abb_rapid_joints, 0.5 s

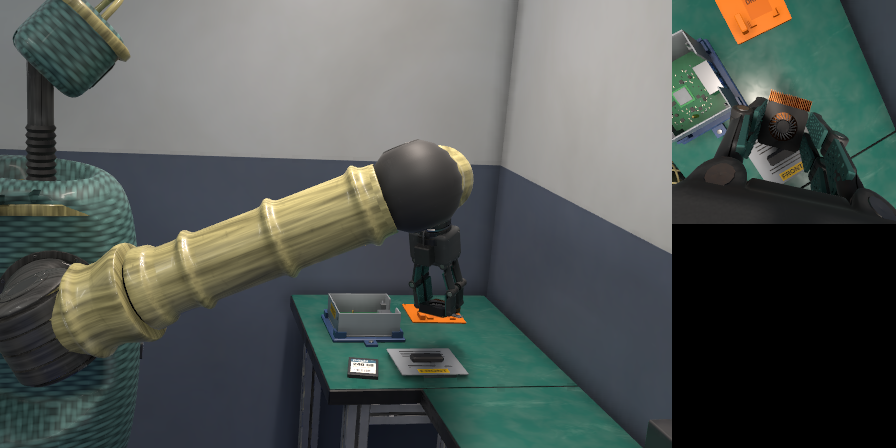R joints 118 19 70 98 106 65 33, 749 115 906, 21 16 -97, 65 -76 2, 53. Torso joints 443. Base. Camera 146 -1425 1430, 24 94 -23, 97 -23 6
MoveAbsJ [118.0,19.1,70.4,98.0,106.1,65.4,33.5], vmax, fine, tool0;
g_MoveTo 53.3;
Set_torso [442.7];
Set_base [0.0,0.0,0.0];

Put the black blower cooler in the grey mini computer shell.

MoveAbsJ [125.4,8.8,67.1,102.4,104.4,65.2,73.0], vmax, fine, tool0;
g_MoveTo 41.7;
Set_base [-0.1,0.0,0.0];
